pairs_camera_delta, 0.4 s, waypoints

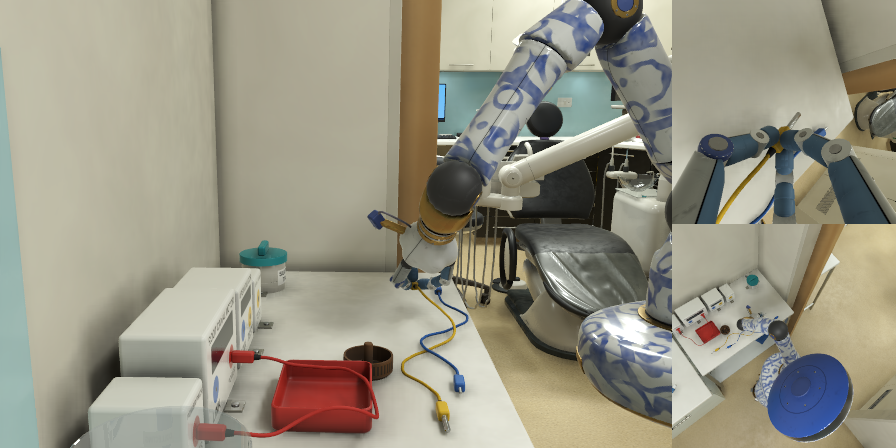R 130 91 1109, -12 56 82, 80 -44 42, 6, tips 0 -14 146, 4 2 145, -12 8 146. Base. Camera 1269, 0 -98 -20

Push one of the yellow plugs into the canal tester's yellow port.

position x=-30 y=-29 z=-22 rotation rx=+1.9 ry=-14.8 rz=-2.4 grip=-6 thumb thumb_x=+0 thumb_y=+6 thumb_z=-3 middle middle_x=+5 middle_y=-7 middle_z=-4 | base forward=+0 left=+0 turn_left=+0.0
